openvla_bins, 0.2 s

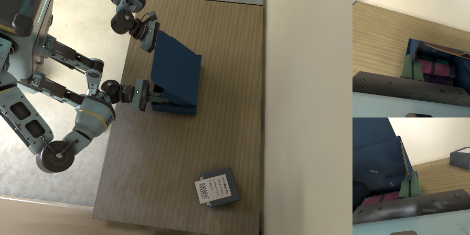R -39 -72 935, 99 12 -2, -12 95 -30, 2. L -20 -284 985, 82 27 50, -12 94 -31, 2. Base. Camera 986, 0 -31 -95

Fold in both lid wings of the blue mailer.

126 129 132 126 133 125 1 126 128 131 126 137 126 55 128 128 128
